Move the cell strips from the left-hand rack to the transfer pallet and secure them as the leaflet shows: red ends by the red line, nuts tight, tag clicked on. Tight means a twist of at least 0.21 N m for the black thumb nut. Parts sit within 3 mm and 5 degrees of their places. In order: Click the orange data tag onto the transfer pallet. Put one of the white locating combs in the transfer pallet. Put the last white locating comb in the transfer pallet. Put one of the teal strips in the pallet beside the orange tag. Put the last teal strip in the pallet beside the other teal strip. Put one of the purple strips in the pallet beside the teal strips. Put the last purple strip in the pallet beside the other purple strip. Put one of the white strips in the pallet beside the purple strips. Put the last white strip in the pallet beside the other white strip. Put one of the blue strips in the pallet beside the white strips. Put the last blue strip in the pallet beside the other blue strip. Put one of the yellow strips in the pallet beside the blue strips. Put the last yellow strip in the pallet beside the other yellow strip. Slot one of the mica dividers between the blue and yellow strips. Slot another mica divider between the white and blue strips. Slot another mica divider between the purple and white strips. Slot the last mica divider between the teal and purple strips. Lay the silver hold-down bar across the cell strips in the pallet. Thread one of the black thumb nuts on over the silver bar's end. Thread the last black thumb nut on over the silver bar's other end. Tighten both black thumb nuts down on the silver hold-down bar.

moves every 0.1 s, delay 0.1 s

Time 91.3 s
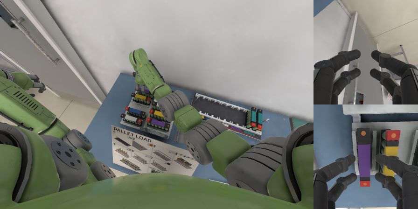C562 R480671374500600500468500405033t519476647i518525646m482524647r482475646e517605306 L371608329468587538423500436017t518516646i518483647m482483646r482516646e428612270 E500562

R501516499t500506500i500495500m500495500r500504500
R501512499500500501500t500506500m500495500
R501507498t500506500i500495500m500495500r500504500
Rt499500500i500495500m500495500r500504500
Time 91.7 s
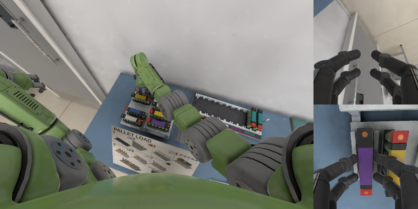C562 R480678374500600500468500405023t519481647i518520646m482520647r482479646e517606307 L371608329468587538423500436017t518516646i518483647m482483646r482516646e428612270 E500562

Ri500495500m500499499r500504500
Rt500503499i500499500m500498499r500501500
Rt500512496i500490496m500489496r500511496
Rt500518493i500480491m500479491r500521491
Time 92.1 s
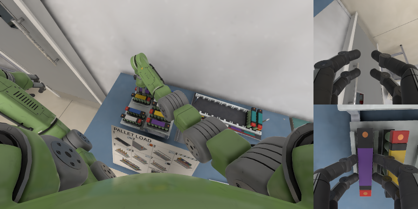C562 R479678374500600500468500405021t518482647i518519647m482518646r482480647e517606307 L371608329468587538423500436017t518516646i518483647m482483646r482516646e428612270 E500562

Rt500522490i500472486m500472486r500527487
Ri500473487m500472487r500526488
Rt500520491
Rm500473488
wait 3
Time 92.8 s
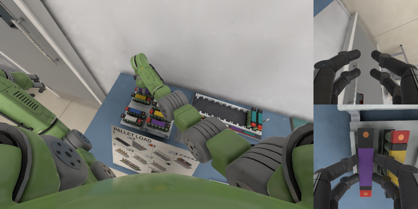C562 R479678374500600500468500405018t518484646i518518646m482516646r482482646e517606307 L371608329468587538423500436017t518516646i518483647m482483646r482516646e428612270 E500562

R501497499
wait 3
R501483498
R502466498
R501451499
R501441498
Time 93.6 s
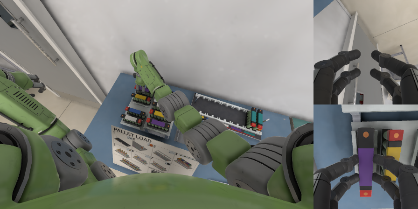C562 R480671374500600500468500405018t518484646i518518646m482516646r482482646e517605306 L371608329468587538423500436017t518516646i518483647m482483646r482516646e428612270 E500562

R501435499
R504436498
R516442495499496499500
R532453491499492499500
